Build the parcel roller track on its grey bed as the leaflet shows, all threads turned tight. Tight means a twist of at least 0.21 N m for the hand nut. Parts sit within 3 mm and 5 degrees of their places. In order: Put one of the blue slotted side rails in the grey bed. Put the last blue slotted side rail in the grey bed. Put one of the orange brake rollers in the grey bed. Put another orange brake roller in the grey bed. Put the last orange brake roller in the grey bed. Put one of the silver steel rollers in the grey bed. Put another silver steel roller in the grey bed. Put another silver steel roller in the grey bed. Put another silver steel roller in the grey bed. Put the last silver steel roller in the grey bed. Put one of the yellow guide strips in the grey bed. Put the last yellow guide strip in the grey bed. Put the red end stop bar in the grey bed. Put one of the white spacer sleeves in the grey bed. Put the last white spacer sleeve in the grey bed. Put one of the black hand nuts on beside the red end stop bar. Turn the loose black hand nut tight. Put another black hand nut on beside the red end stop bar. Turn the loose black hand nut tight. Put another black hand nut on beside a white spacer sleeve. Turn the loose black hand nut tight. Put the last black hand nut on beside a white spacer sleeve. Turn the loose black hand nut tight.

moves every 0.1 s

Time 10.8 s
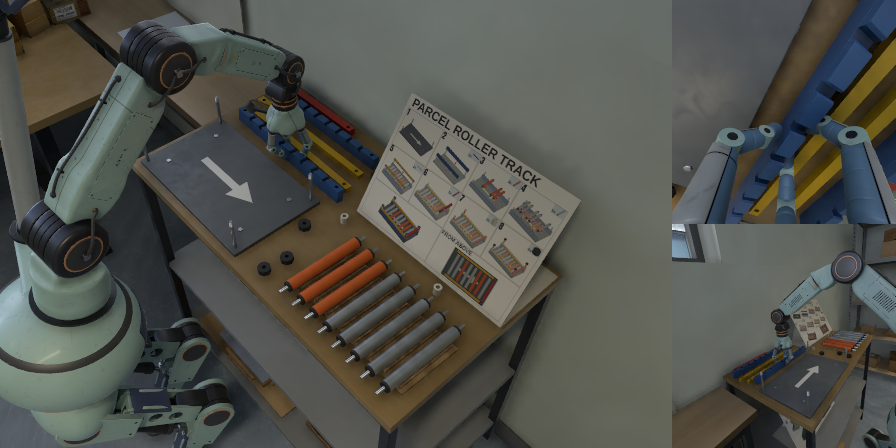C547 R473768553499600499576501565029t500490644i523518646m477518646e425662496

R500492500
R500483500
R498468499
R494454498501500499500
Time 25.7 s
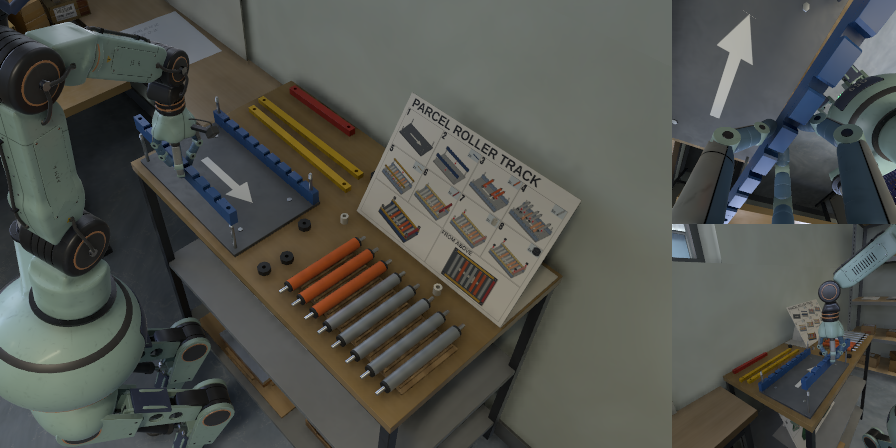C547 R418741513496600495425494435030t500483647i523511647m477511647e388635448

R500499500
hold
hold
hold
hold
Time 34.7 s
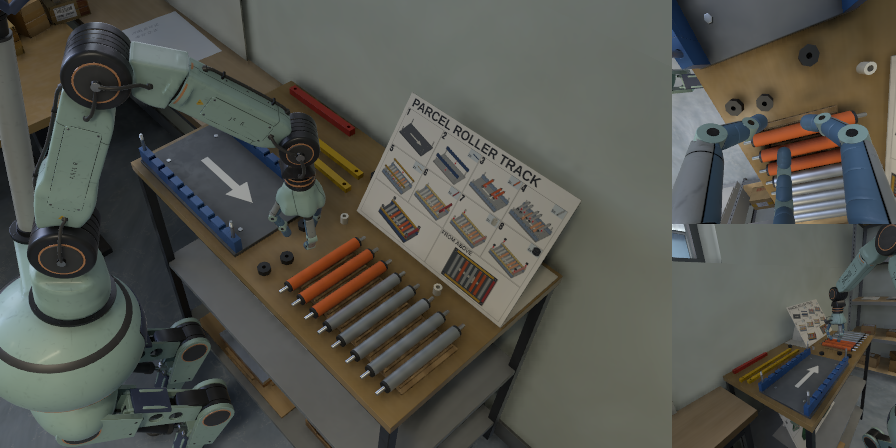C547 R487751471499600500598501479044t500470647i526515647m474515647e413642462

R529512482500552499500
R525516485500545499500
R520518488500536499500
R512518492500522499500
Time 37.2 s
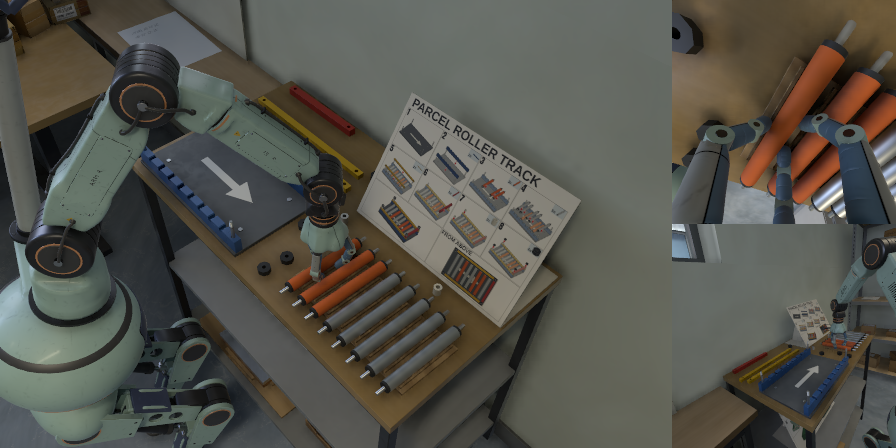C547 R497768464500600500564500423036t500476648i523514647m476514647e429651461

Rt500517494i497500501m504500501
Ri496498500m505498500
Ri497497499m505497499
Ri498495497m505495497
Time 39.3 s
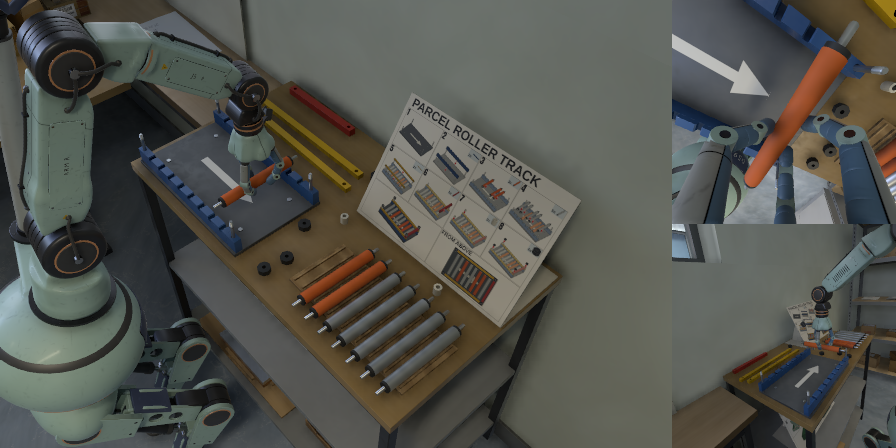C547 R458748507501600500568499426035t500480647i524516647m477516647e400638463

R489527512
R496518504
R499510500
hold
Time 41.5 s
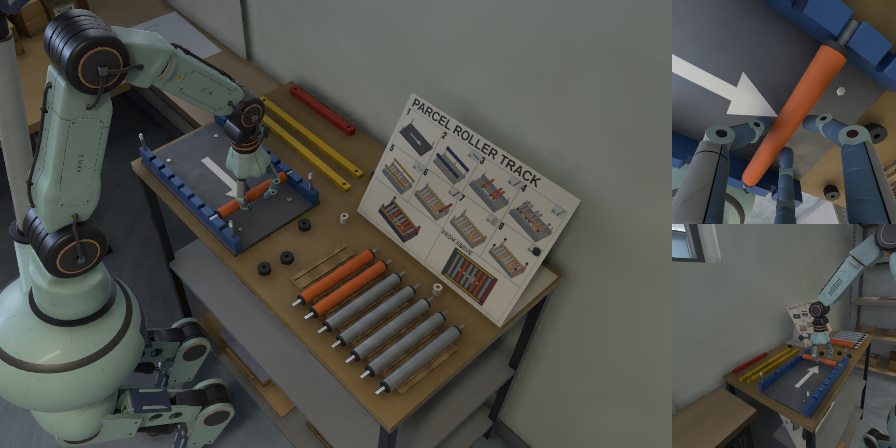C547 R456762510500600500566500425043t500476647i527518647m474519648e407641469

Ri498498500
hold
hold
R500493500
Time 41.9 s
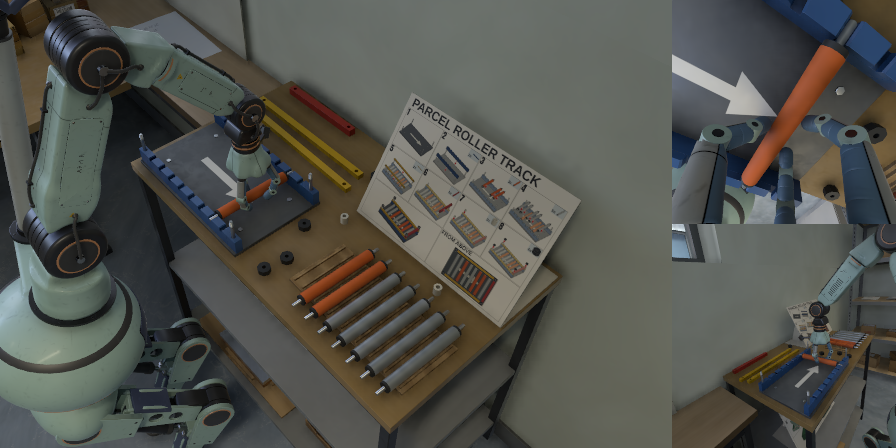C547 R456762510500600500566500425042t500475647i525517647m474518648e407641469

R502486498
R509477490t500497500m501499500
R519471479i500499499m501498499
R530474467500501500500i500498499m501497499
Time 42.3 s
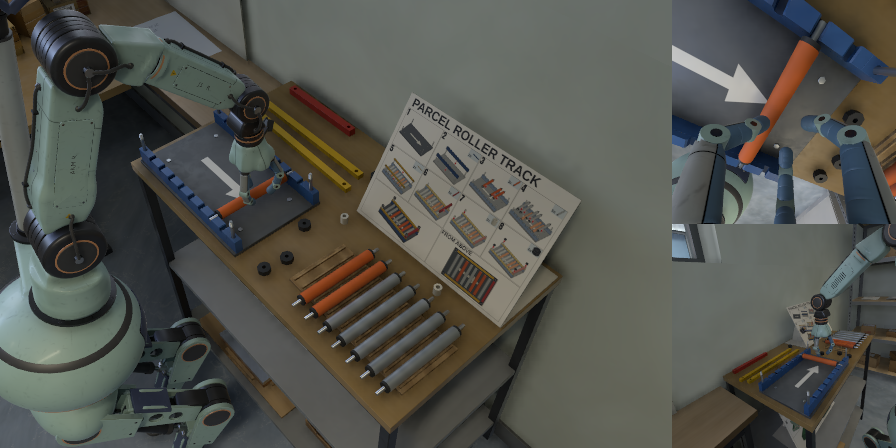C547 R460753506500600500566500425042t500472647i525516647m475517648e403639465

R538481458
R543489452m500498500
R544496451i500499500
R544502451
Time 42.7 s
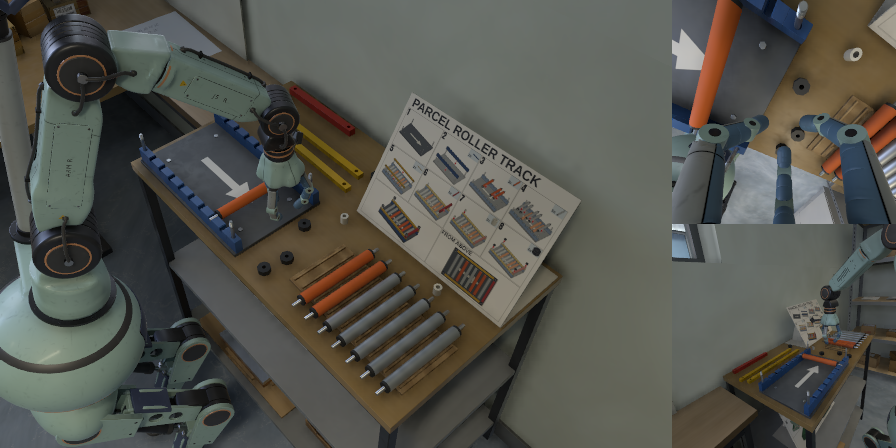C547 R477747486499600501565501424041t500472647i525515647m475515647e407640463

R544507451
R544511451500501499500
R543515452
R536520460
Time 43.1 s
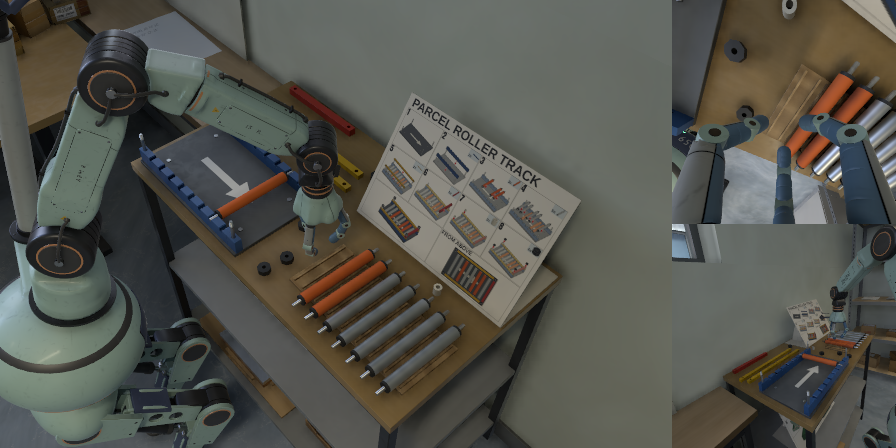C547 R496751465499600501564502424041t500472647i525514646m475514647e421646460

R529523468
R517521482
R506516493
R501509499
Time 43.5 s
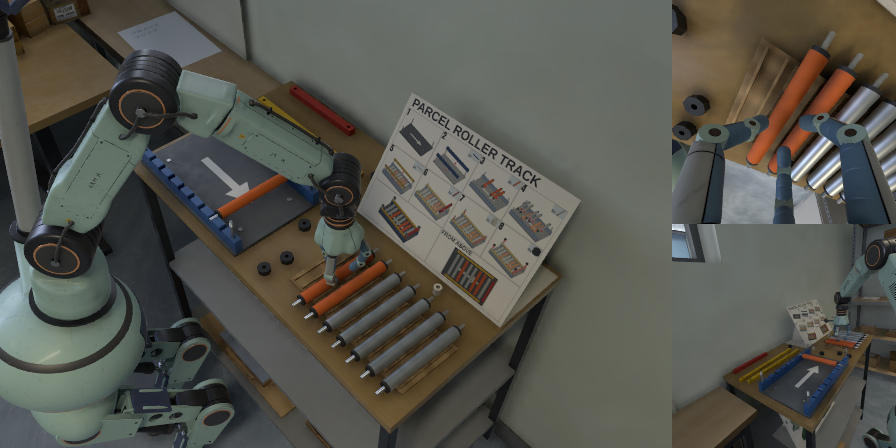C547 R504760456499600501565501424041t500472647i525514646m475514647e430651458

hold
hold
hold
hold
R500504500
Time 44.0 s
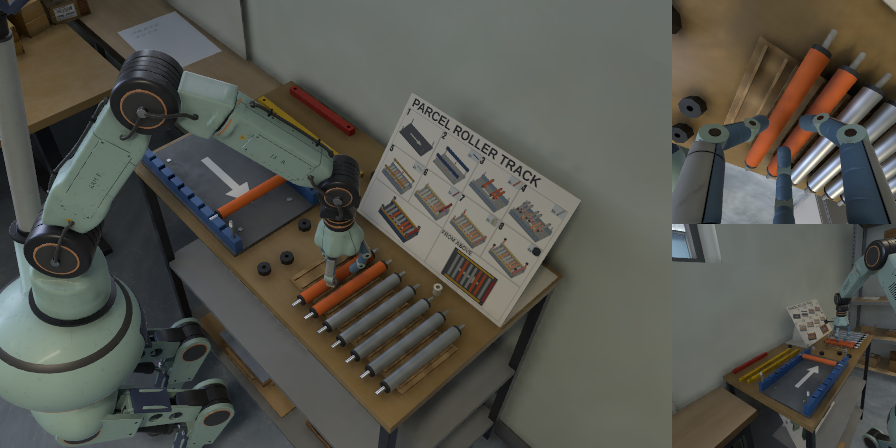C547 R504760456500600501565501424041t500472647i525514646m475514647e430652458

R500508499
R500513499
R500516500
R500514500
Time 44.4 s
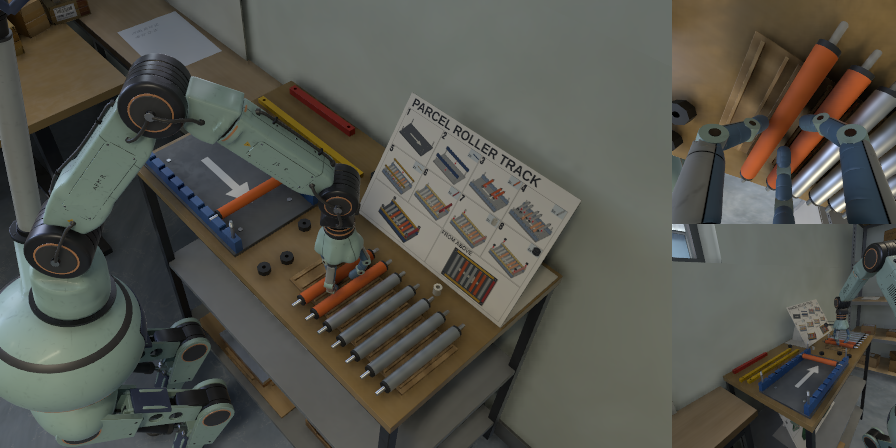C547 R504766456500600501565501424040t500472647i525514646m475513647e433653458

R500510500
Rm500501500
Rm500502500
R501503499500500500500m500503500
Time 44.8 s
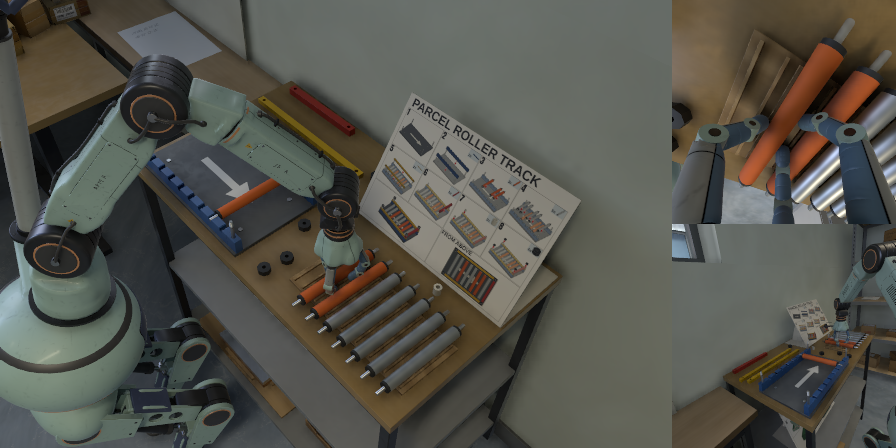C547 R504768456500600500564500424039t500472647i525512646m476512646e434654458

Ri499502501
Rt500509500i498502500m502502500
R500502499t500511500i496503501
Rt500514497i495504500
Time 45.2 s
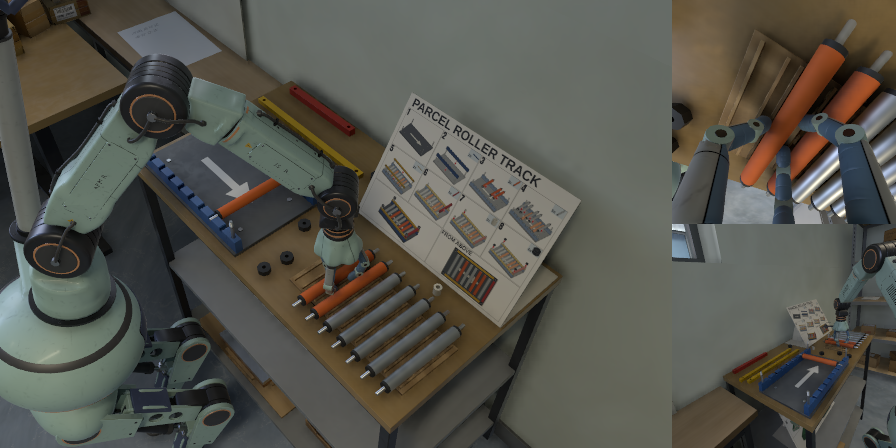C547 R503768456500600500564500423036t500476648i523514647m476513646e433654458

Rt500516494i494503500
hold
Rt500513495i496500499m501499500
Rt500512496i498497498
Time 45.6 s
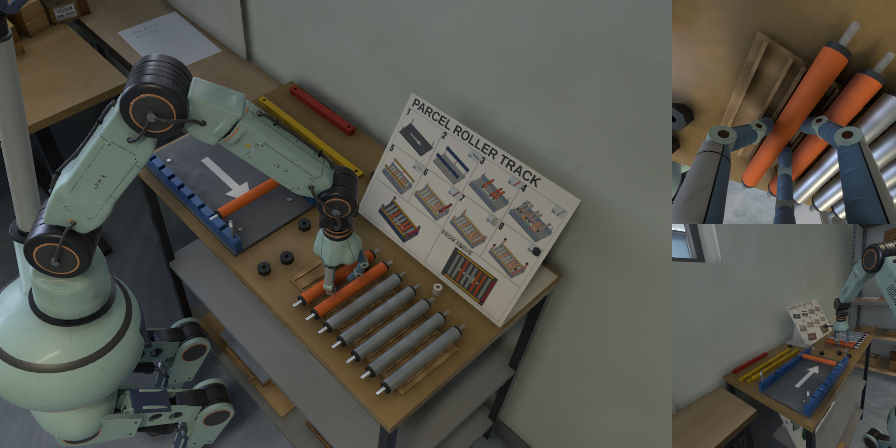C547 R503768456500600500565500424034t500479647i521516647m476515647e433654458

R502502498i500495498m502498500
hold
hold
R502497498
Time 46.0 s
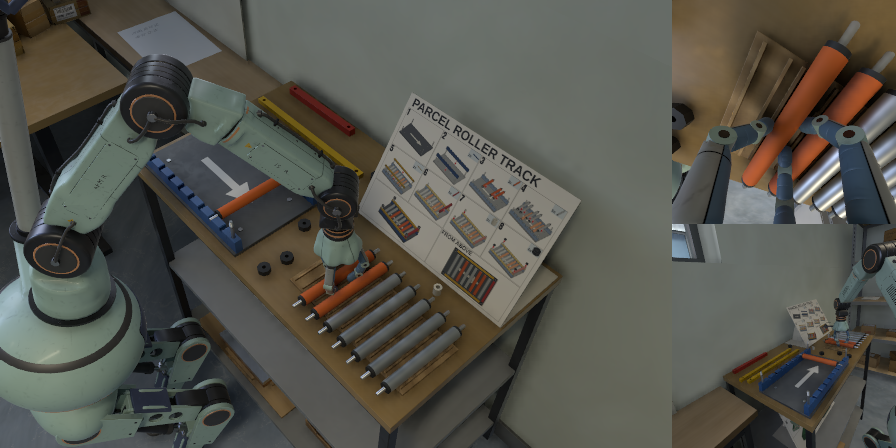C547 R503767456499600500564501423034t500479647i522515646m477515647e434654458

R500490500
R493480508
R485472517
R476468528
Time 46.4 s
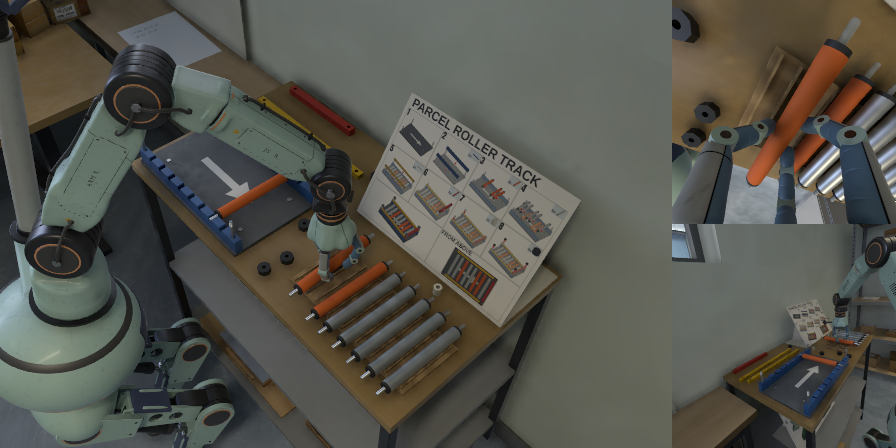C547 R499758461500600500564500423034t500481647i523516646m477518647e428650459

R469468536500499500500
R464472540
R462475542
R461479543500499501500
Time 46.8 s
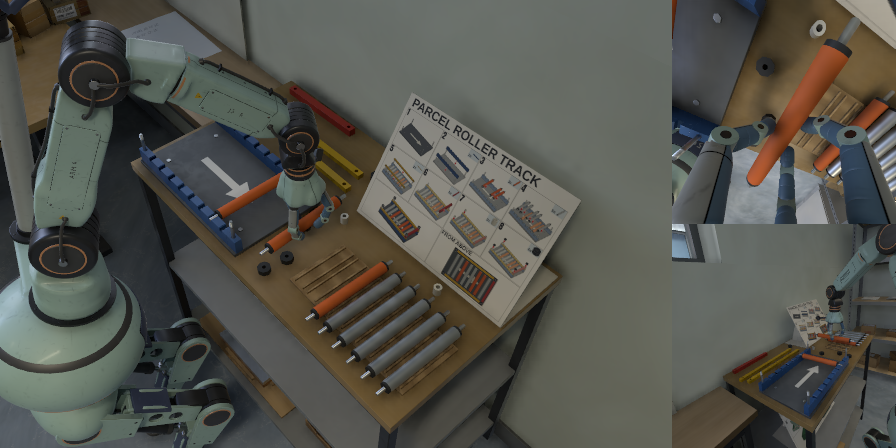C547 R484747478501600500565499424035t500481647i523516646m478518647e411642462

R461483544
R461486545501499501500
R460489545501499501500
R459494545
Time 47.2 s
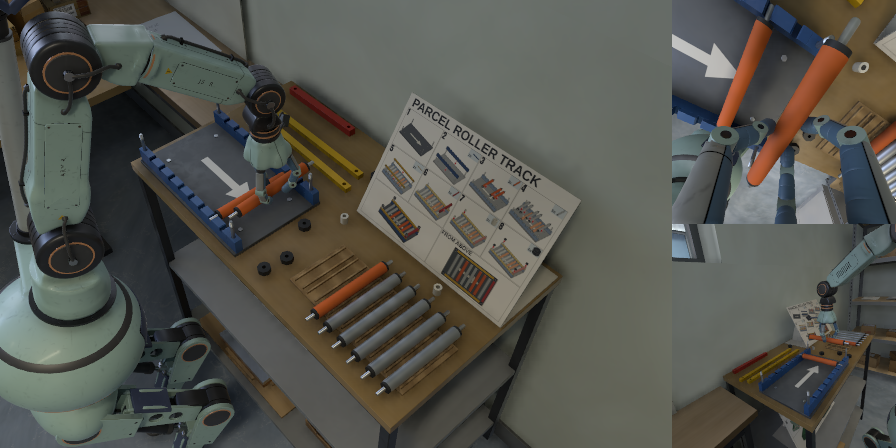C547 R466741498501600499566499425035t500481647i523516646m478518647e400638462

R459500545501499501500
R461509544
R465518540
R475527528
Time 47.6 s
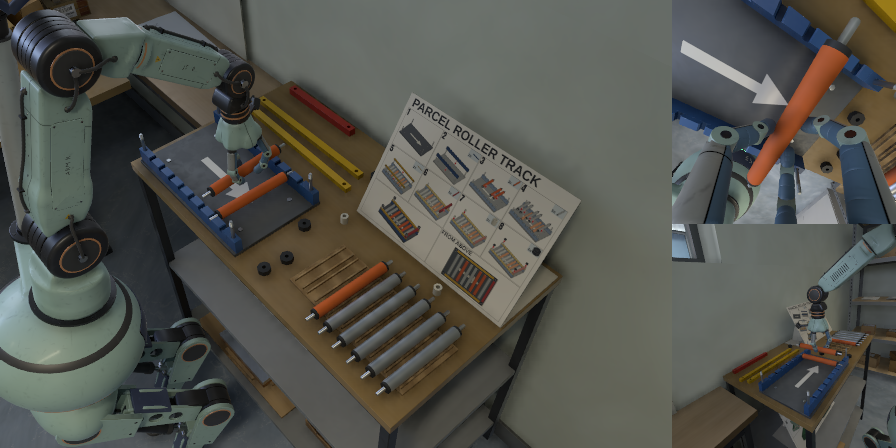C547 R451747515501600500567499426035t500481647i523516646m478518647e398638463

R486531517
R493526508
R498516502
R500507499
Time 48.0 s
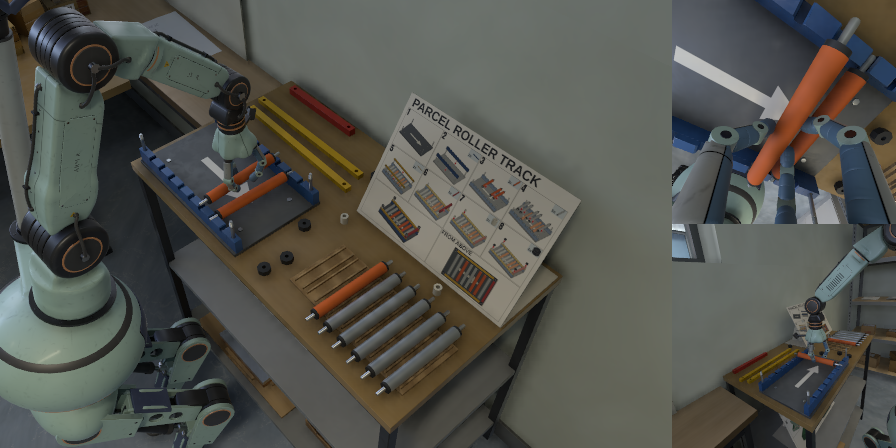C547 R448756518500600500567500426035t500481647i523516646m478518647e402640468

R500502500
hold
hold
hold
R500503501499502501500
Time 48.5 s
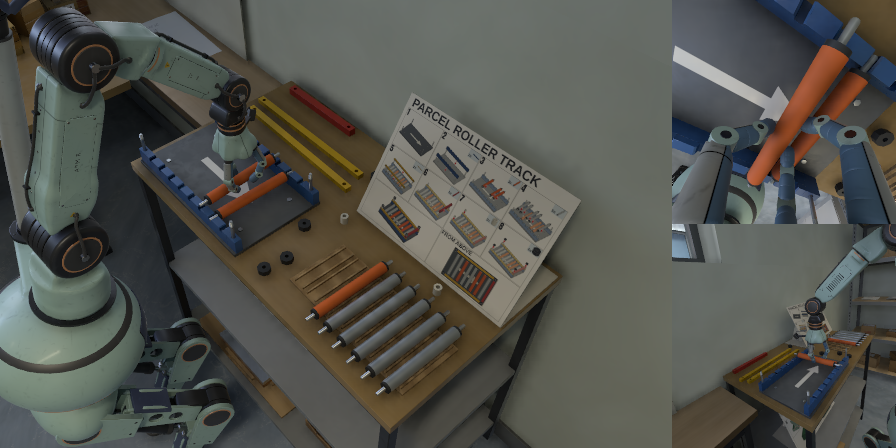C547 R448757518500600500567500425035t500481647i523516646m478518647e403640468

R499506503497504502500
R499508503498503502500
R499509501
R499509499
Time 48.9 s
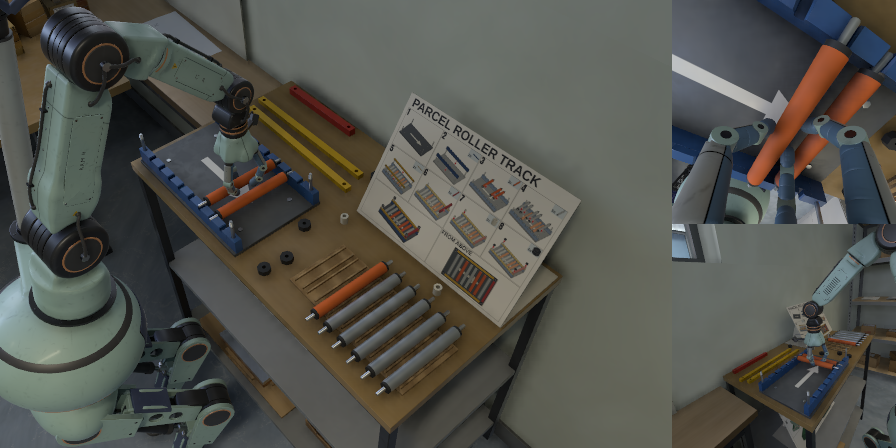C547 R448761519498600498564500423034t500481647i523516646m478518647e405641471

R500508499
hold
R500501501
hold
hold
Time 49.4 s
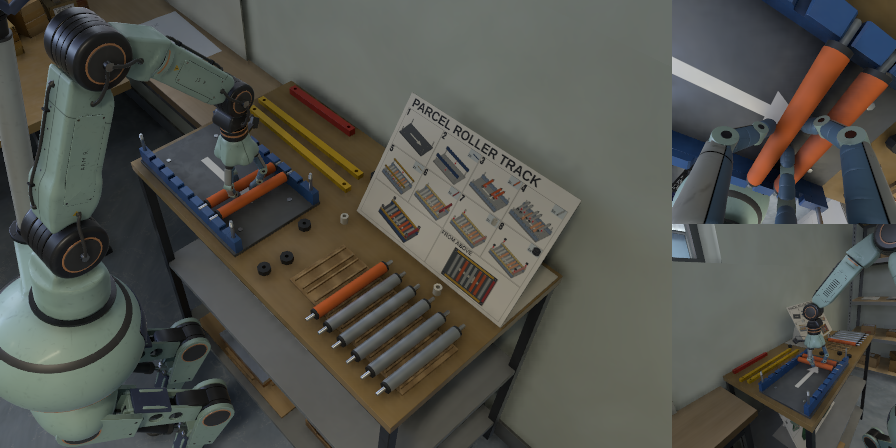C547 R448762519498600498564500423035t500481647i522517646m477519648e406642472

R500500500
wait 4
Rt500505498i500498500m501497500
R501501499t500501500i500499500m500499500
R503500497t500498500i502501500m498501500
R503500496t500496500i504502500m496502500
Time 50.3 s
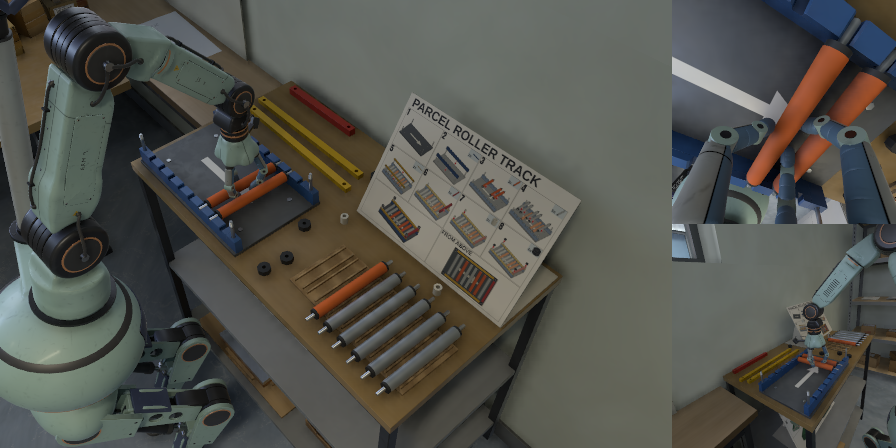C547 R448762519498600498564500423036t500479648i523517646m477519648e406642472

Rt500497499m496502500
R501501498499501501500i504504500m496503500
Ri505505500m496504500
R501501499500500500500i505506501
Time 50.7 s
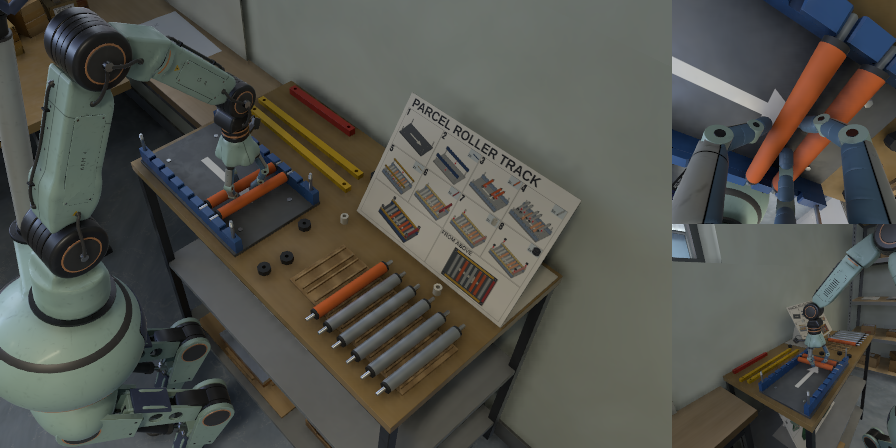C547 R448762518497600497563500423040t500476647i524515645m474518647e406642472

Ri505507501m497505500
Ri505508502
Ri505508502m497506501
Ri505509502
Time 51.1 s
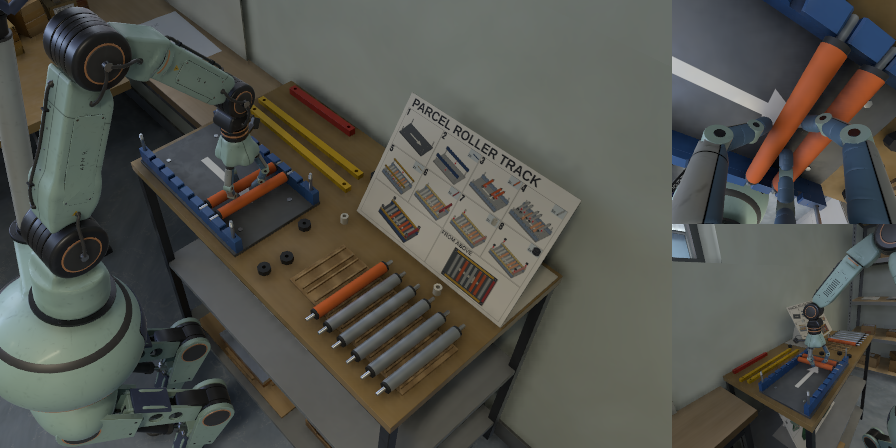C547 R448762518498600498564500423042t500476647i526516646m473519647e406642471

R502500499i505510501
R502495498i505510501m498506501
R503489497i505510501m498506501
R508482491i504510501
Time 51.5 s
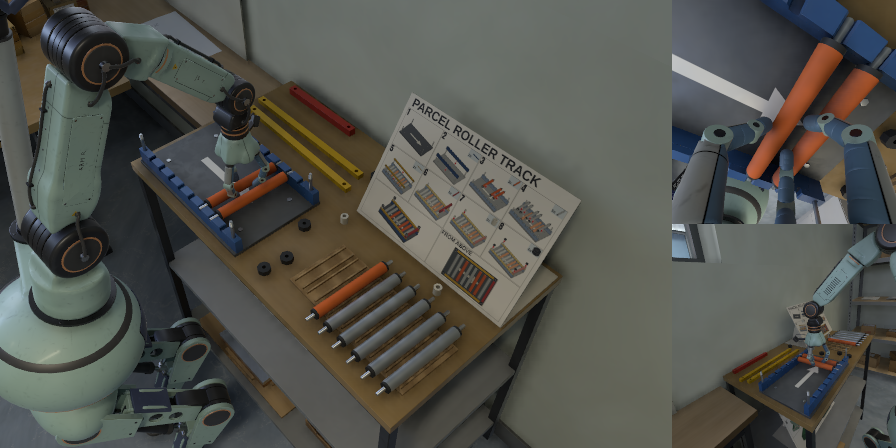C547 R449760518498600498564500423045t500476647i527518646m472521647e405641470

R515478483i504509501m498506500
R526480470
R535483461t500496500i497494500m503494499
R540488456500500499500i494489499m505490499
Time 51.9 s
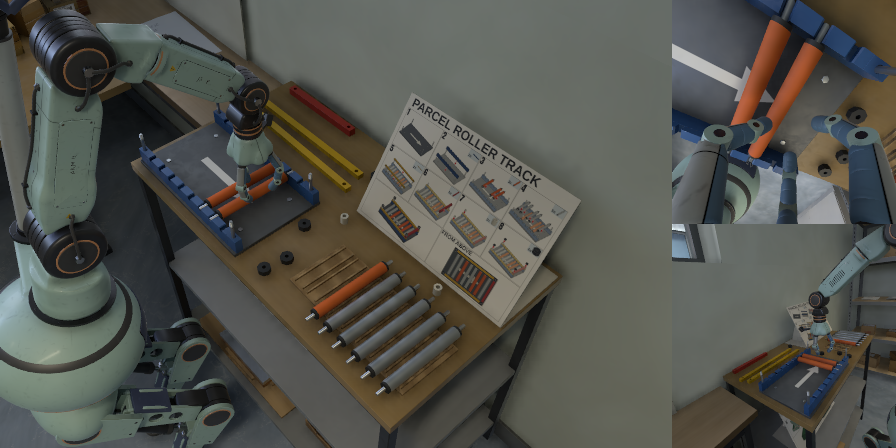C547 R459751506497600498564500423052t500475647i530526647m471525647e403639465

R542492454i494489499m505490499
R542496452500499499500
R543499452i498497500m501497500
R543501452500500499500
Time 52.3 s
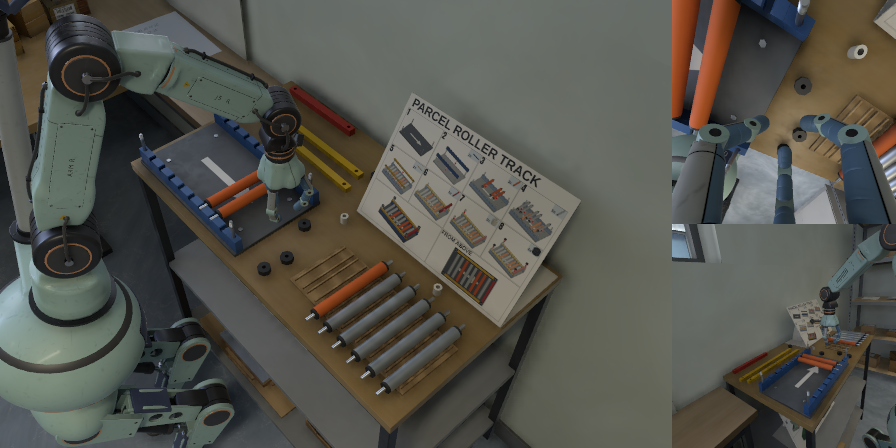C547 R477749486498600499564501423041t500472647i525515646m476515647e408641463

R543503452
R542505452
R542507453499500498500
R541510454
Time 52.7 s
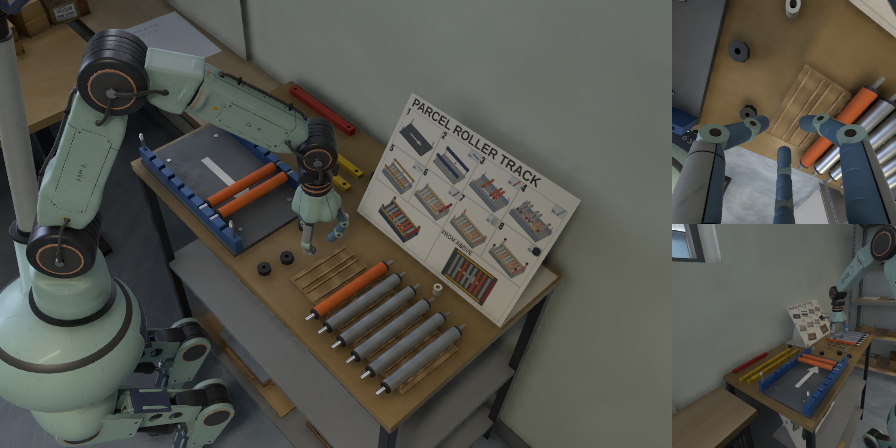C547 R495750465498600500564501423040t500472647i524514646m475515647e420646461

R539513455500500498500
R533516462
R526518471
R515517484
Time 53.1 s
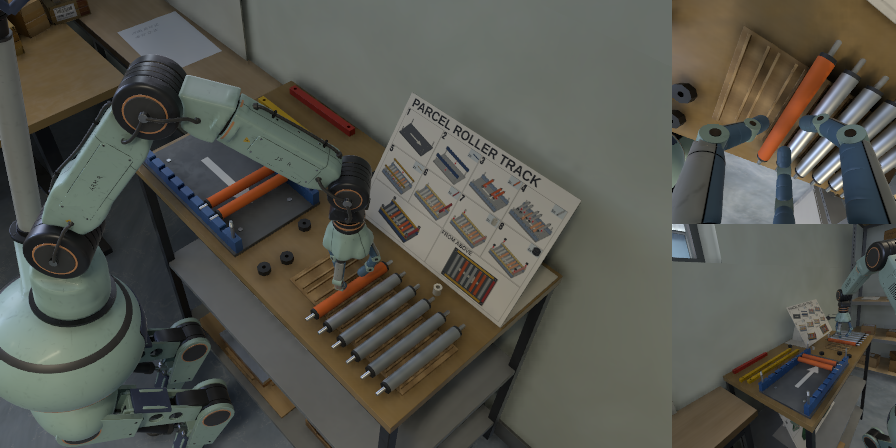C547 R509757449499600500564501423040t500472647i524514646m475514647e433653455

R505514494
R501507499
hold
hold
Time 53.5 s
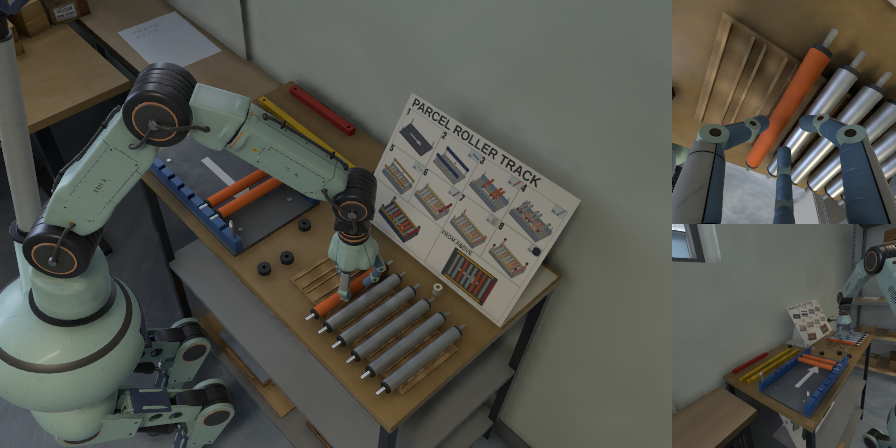C547 R511760447500600500564500423040t500472647i524514646m475514647e435655455

hold
hold
R500504499
R500508499
R500513499
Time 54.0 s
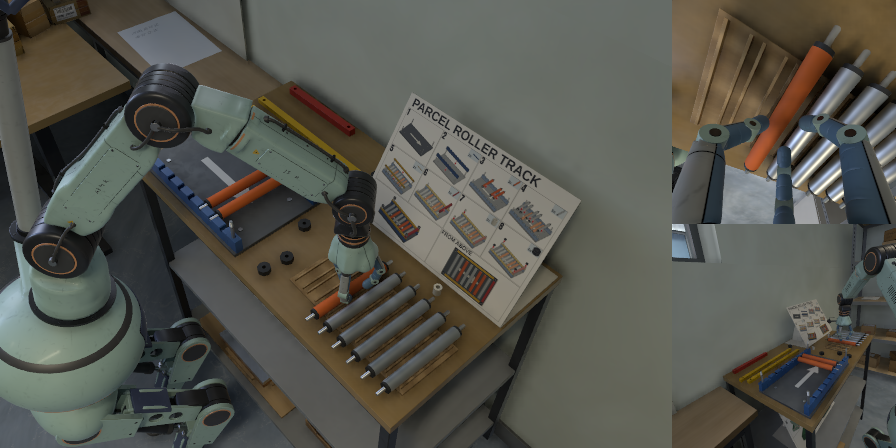C547 R511763447500600500564500423040t500472647i524514646m475514647e436656455

R500516500
R500514500
R501510500
R501505500
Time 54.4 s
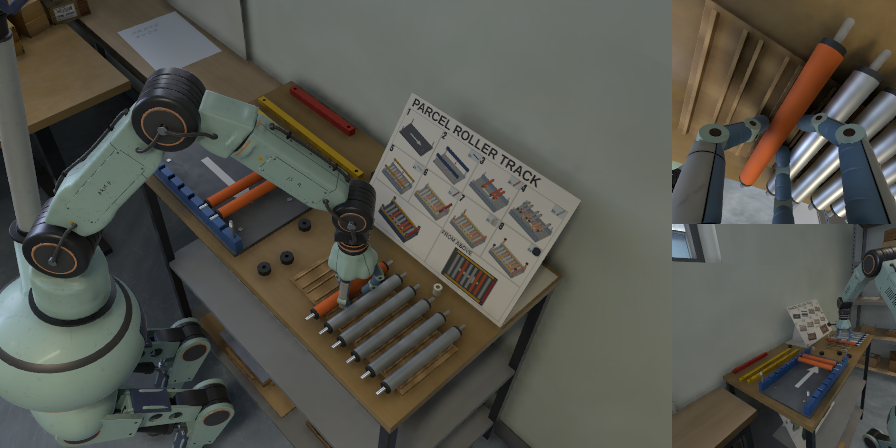C547 R511768447500600500564500423038t500472647i524512646m476512646e438658455

hold
hold
Rt500507502i499502501m503502500
Rt500513497i498503501m504503500
Rt500515496i498504501m505504500
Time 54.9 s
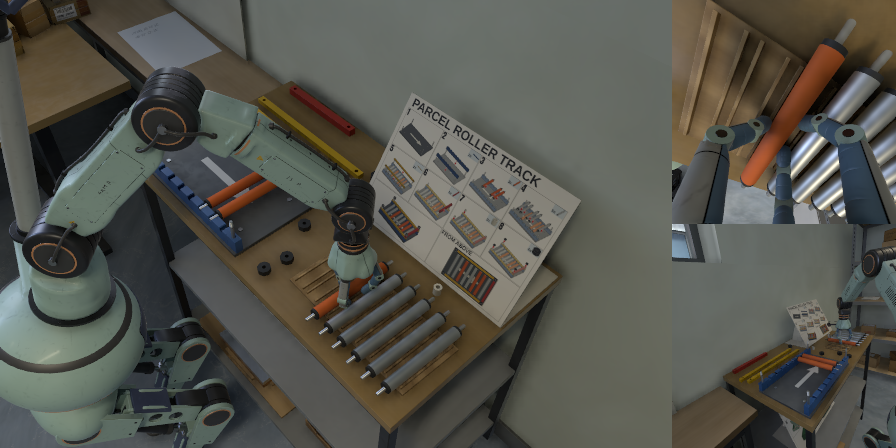C547 R510768448500600500564500423036t500476648i523514647m476514647e438657455

Rt500518493i497503501m506503500
Rt500517493
Rt500517492i497499499m505499499
Rt500517492i498495498m504495498
